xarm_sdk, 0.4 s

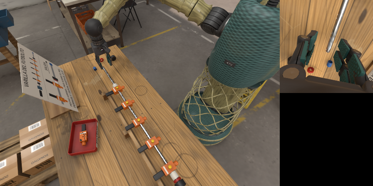R 701 -535 130, 0 1 -100, 98 -19 0, 48. Base. Camera 983 157 734, -38 -48 -79, -75 66 -4
arm.set_servo_cartesian([701.1, -534.6, 130.2, -179.8, -0.3, 79.3])
arm.set_gripper_position(368)
base.move(0.0, 0.0, 0.0)

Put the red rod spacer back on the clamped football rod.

arm.set_servo_cartesian([675.3, -629.5, 130.5, -179.7, 0.0, 79.3])
